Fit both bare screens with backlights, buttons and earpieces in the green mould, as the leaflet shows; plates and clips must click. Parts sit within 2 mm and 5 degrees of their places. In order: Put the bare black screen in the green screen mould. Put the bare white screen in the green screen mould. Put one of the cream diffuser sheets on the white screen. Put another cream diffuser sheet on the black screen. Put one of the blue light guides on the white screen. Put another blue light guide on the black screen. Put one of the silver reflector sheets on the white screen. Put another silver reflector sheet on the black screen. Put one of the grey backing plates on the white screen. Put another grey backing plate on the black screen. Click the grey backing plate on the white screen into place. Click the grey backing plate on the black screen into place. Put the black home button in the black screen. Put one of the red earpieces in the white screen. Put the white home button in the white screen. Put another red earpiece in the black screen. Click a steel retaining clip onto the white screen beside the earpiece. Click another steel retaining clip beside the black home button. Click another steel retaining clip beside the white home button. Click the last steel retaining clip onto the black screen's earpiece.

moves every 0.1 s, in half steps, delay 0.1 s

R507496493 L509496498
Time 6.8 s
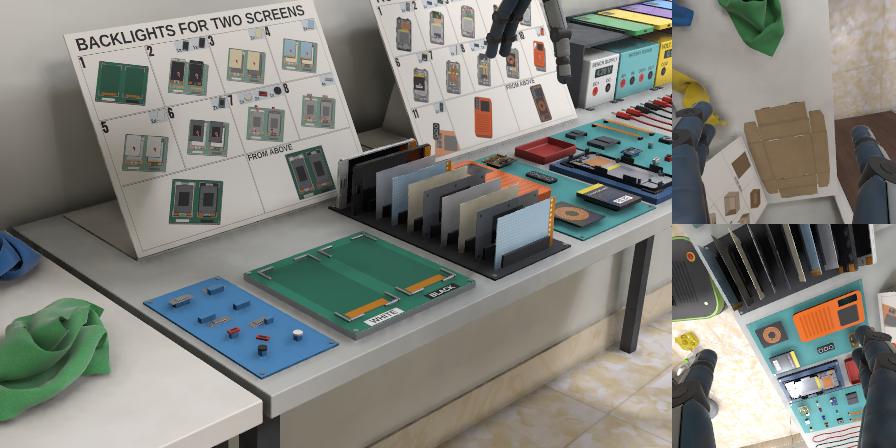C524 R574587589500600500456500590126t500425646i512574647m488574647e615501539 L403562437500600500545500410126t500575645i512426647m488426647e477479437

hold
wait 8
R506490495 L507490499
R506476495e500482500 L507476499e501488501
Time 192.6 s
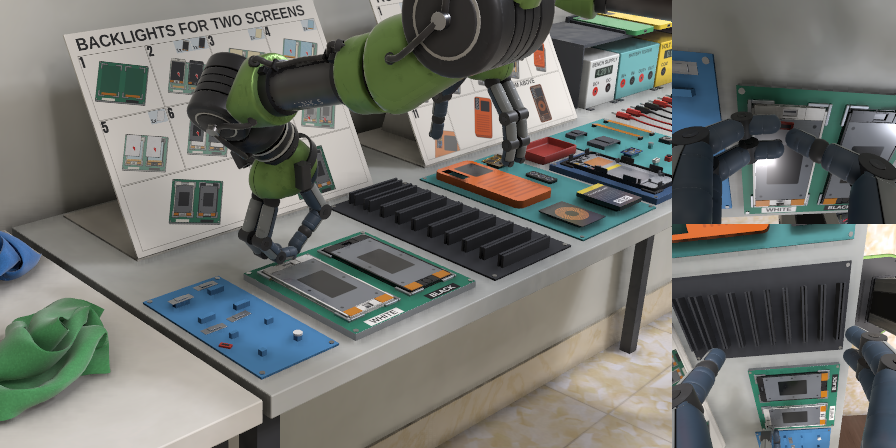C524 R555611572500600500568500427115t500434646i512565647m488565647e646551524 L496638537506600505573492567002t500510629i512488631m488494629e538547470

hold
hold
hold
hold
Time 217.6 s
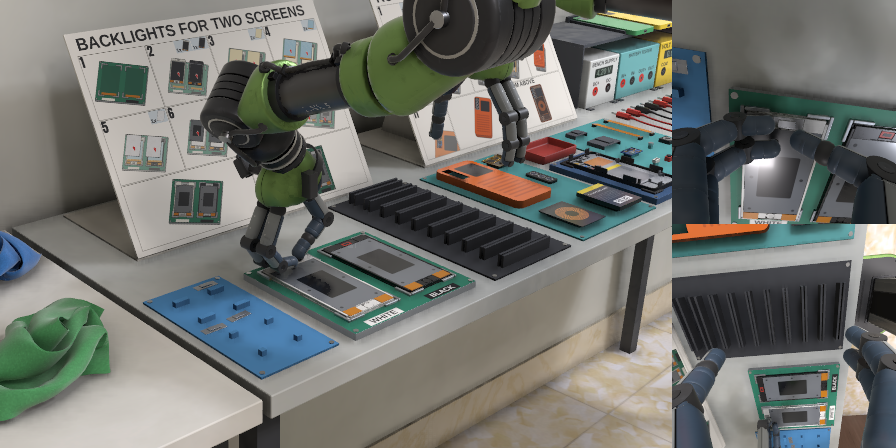C524 R555610572500600500568500427115t500434646i512565647m488565647e646551524 L496640537502600503569497572010t500514628i512485630m488489629e540548469

L465470429503504497500t500501501m500498501
L452484400503506497500t500501501
L441494383503508497500
L438498377502508496500
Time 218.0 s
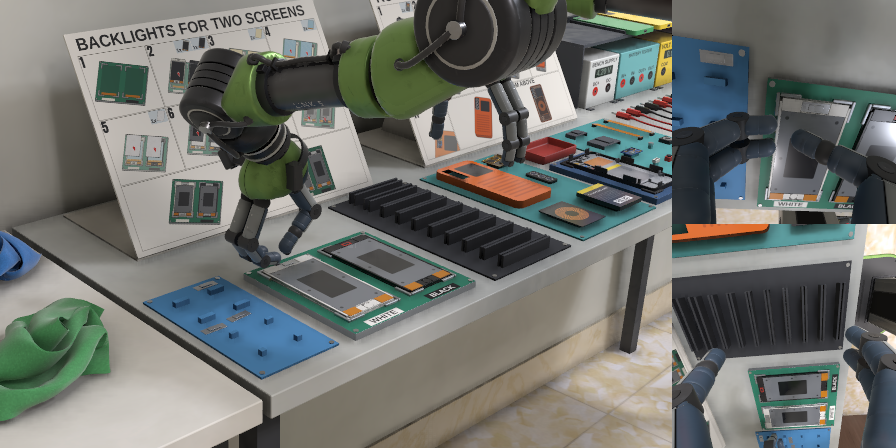C524 R555611572500600500568500427115t500434646i512565647m488565647e646551524 L489635525504600504571494570012t500515629i512486630m488486630e541549463

L438500377502508496500
L444506386502508496500
L457518412
L471526442500506500500
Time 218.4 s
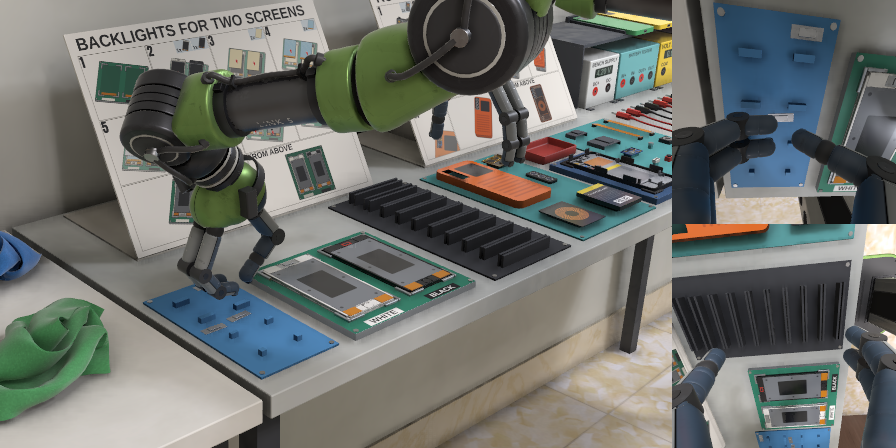C524 R555611572500600500568500427115t500434646i512565647m488565647e646551524 L479636505506600506574491567012t500515629i512486630m488486631e536548460

L487522471
hold
hold
hold
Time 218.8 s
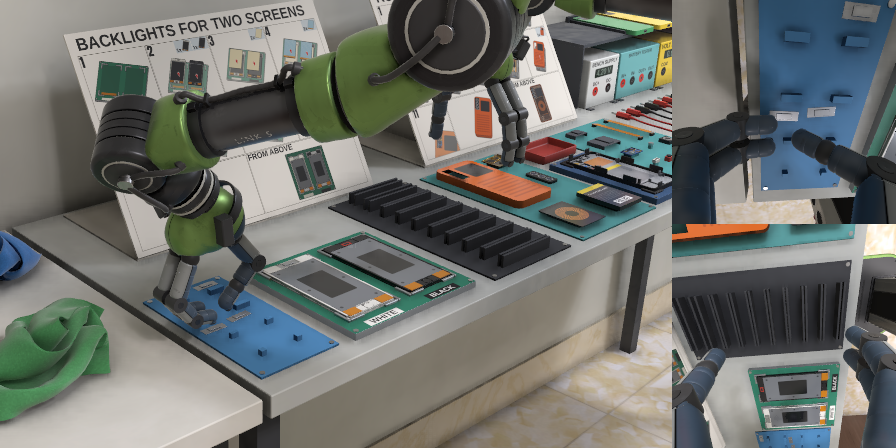C524 R555611572500600500568500427115t500434646i512565647m488565647e646551524 L476639500507600506575491565012t500515629i512486630m488486631e534548460

L503514500
L503526500500498500500
L503530500
L500520500
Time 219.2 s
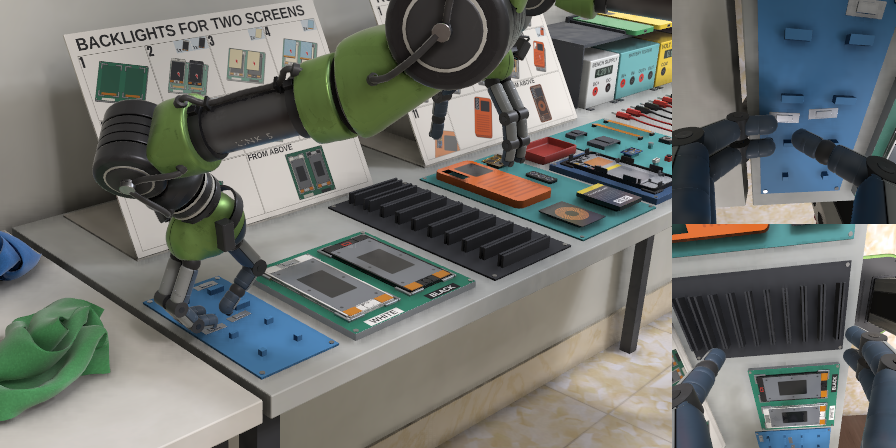C524 R555611572500600500568500427115t500434646i512565647m488565647e646551524 L477642500507600506575491566012t500515629i512486630m488486631e532547461

L501512499
L503506500499500501500
hold
L503500500i500499501
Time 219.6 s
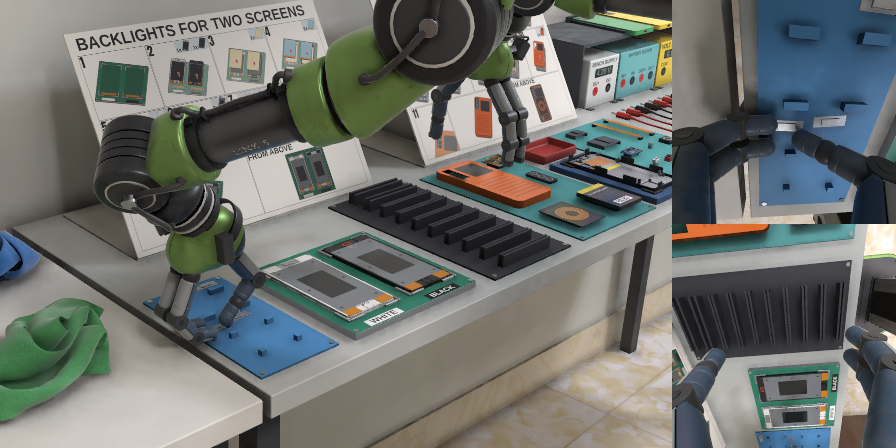C524 R555611572500600500568500427115t500434646i512565647m488565647e646551524 L476644500506600506575492566012t500515629i512486630m488486631e531547461

L501500499500500500500
Lt500496500i500503501m500504500
Li500504501m500505500
Lt500495500i500504500m500505500
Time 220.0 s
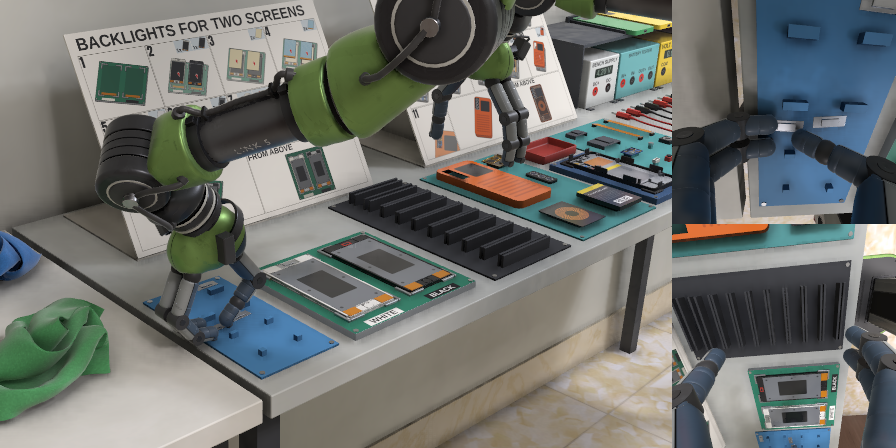C524 R555611572500600500568500427115t500434646i512565647m488565647e646551524 L476644500506600505575492566009t500513629i512487630m488488631e531547461

Lt500501500i500505500m500505500
Lt500501500i500500501m500505500
Lt500499500i500501500m500500499
Lt500496498i500501499m500500499
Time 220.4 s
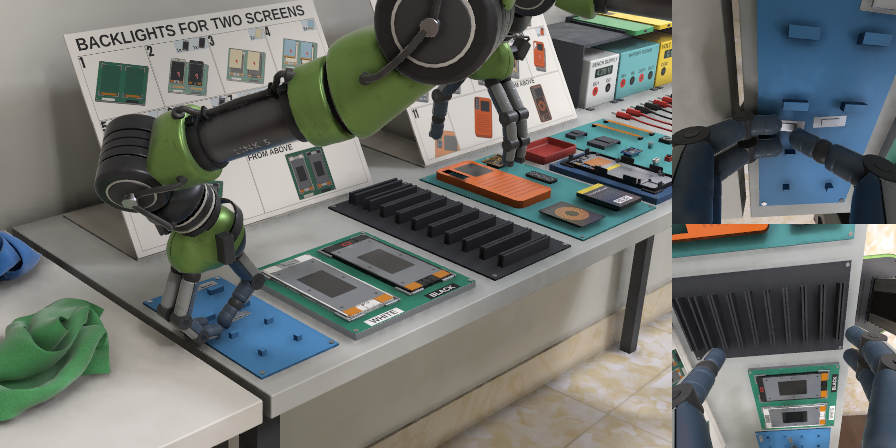C524 R555611572500600500568500427115t500434646i512565647m488565647e646551524 L476644500506600505575492566005t500513630i512490631m488493630e531547461

Lt500495498i500502499m500500499
L503500500
L501494499
L503484500
L507464502
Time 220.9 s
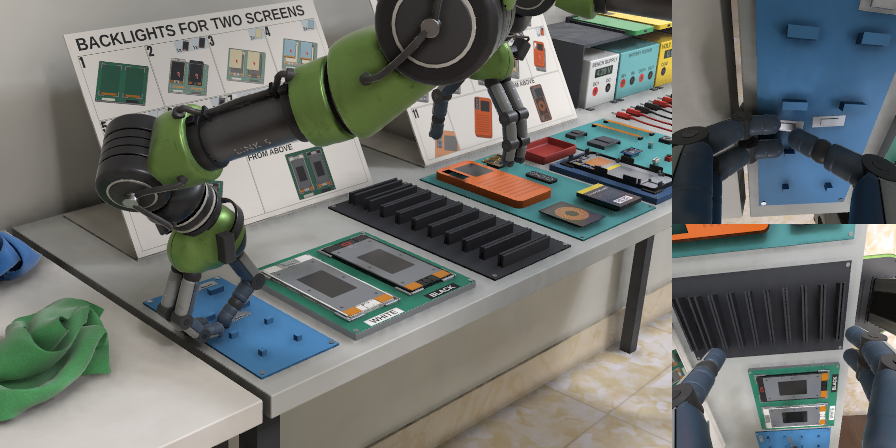C524 R555611572500600500568500427115t500434646i512565647m488565647e646551524 L476643500506600505575492566004t500512629i512488631m488493630e531547461

L518450508
L549452520
L582466536499500501500i500505498m500501500
L607482548
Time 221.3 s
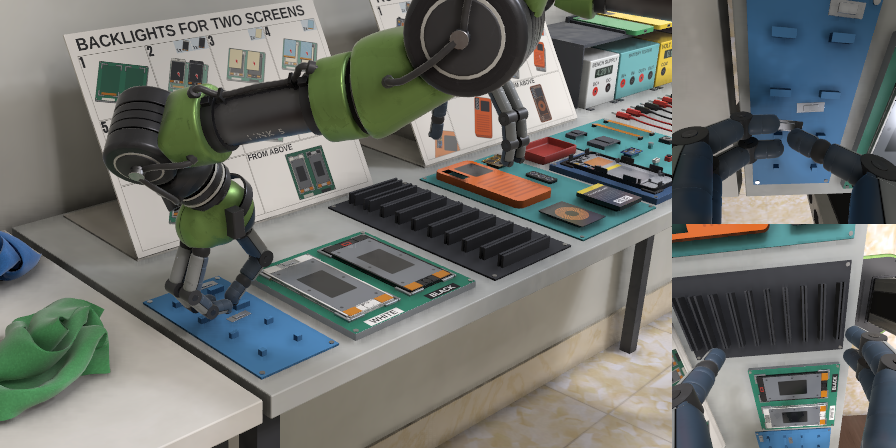C524 R555611572500600500568500427115t500434646i512565647m488565647e646551524 L483636503506600505575492566004t500511629i512488631m488493630e541549459

L617492553499498501500
L618498554499498501500
L620500553499498501500
L618500552
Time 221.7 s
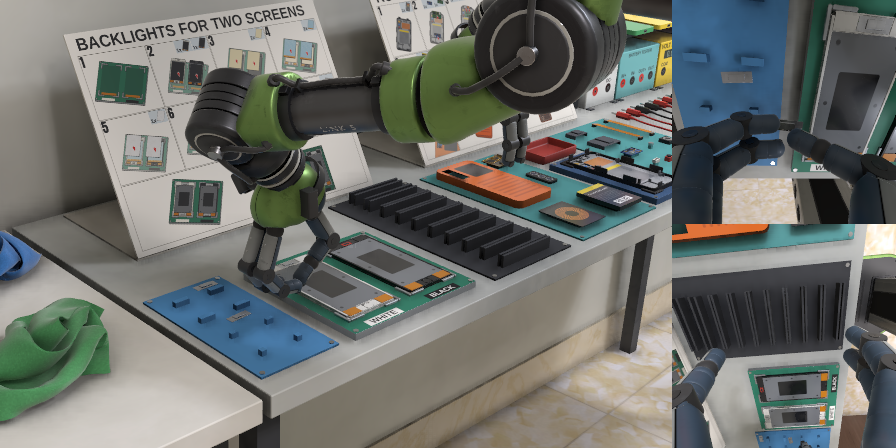C524 R555611572500600500568500427115t500434646i512565647m488565647e646551524 L502635512505600503574494567004t500511629i512488632m488494630e555551454

L618500552500498503500
L617500553
L617500553500498503500
L613500551
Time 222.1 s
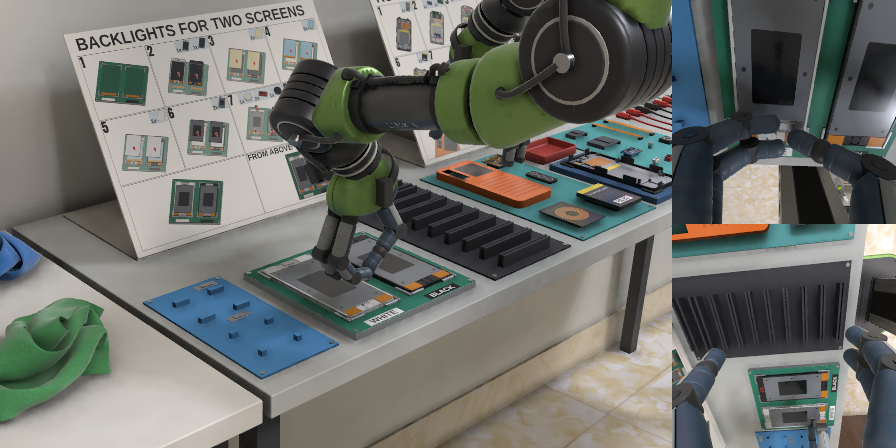C524 R555611572500600500568500427115t500434646i512565647m488565647e646551524 L522635521503600502574497568003t500511629i512488632m488494630e562551448

L606504547500498500500t500497499i500505497
L582514536
L554522523
L528520512
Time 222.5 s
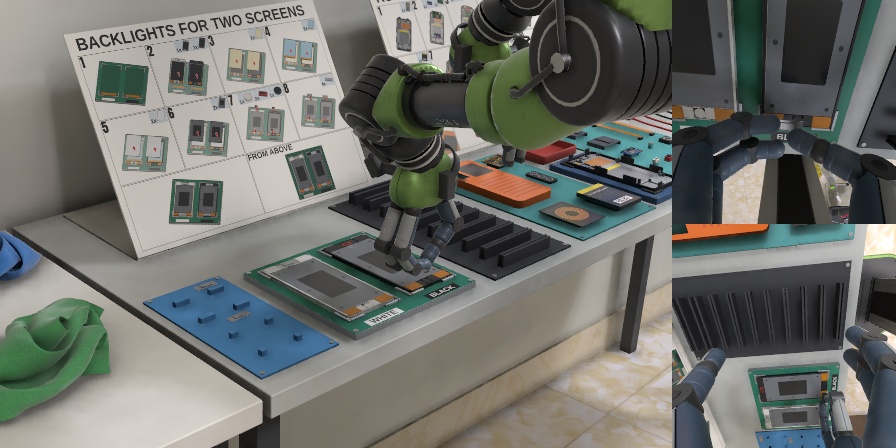C524 R555611572500600500568500427115t500434646i512565647m488565647e646551524 L537637528502600501573497568004t500512630i512488631m488494630e562551445

hold
hold
hold
hold
hold
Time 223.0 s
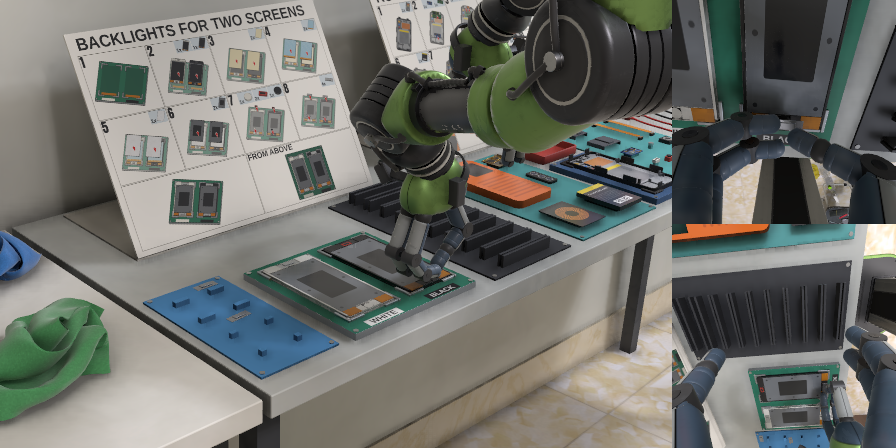C524 R555611572500600500568500427115t500434646i512565647m488565647e646551524 L539639529503600502573497568004t500512630i512488631m488494630e561551445

L500504497
L500510494
L499512496
L500514497
L501514499
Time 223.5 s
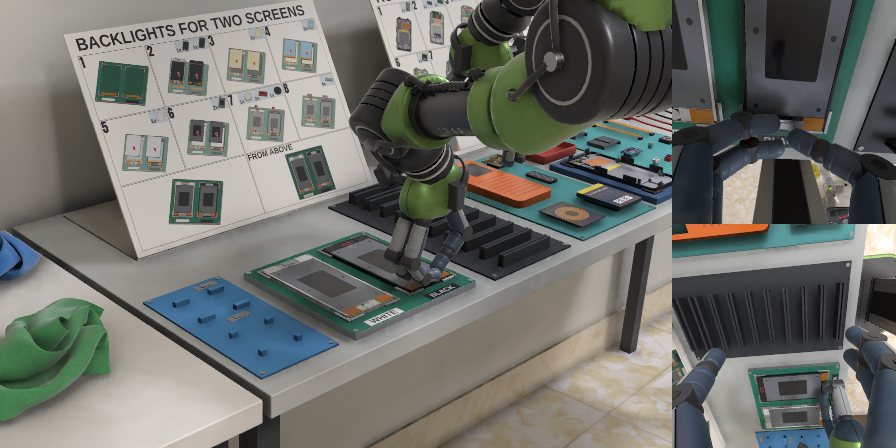C524 R555611572500600500568500427115t500434646i512565647m488565647e646551524 L538640529503600502573496568004t500512630i512488631m488494630e561551446

L501516499
L503520497
L502526496
L502526496
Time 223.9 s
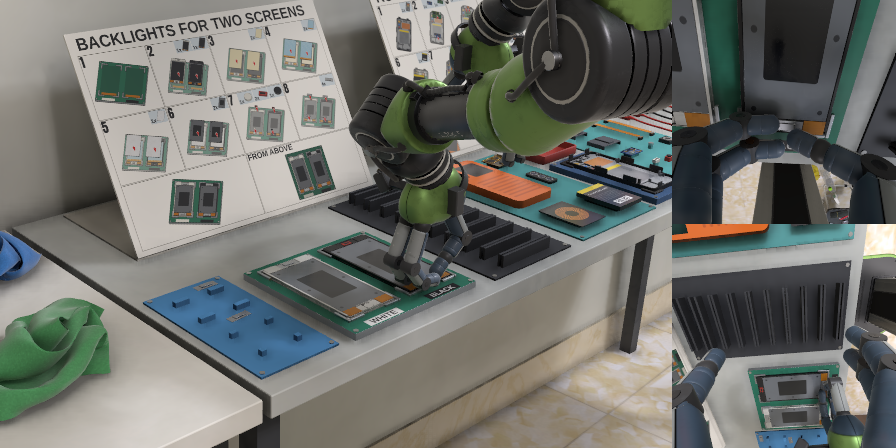C524 R555610572500600500568500427115t500434646i512565647m488565647e646550524 L538642529503600503573496568003t500511628i512487630m488494630e561551446

L500526497499500501500
hold
L499522496
L500512494
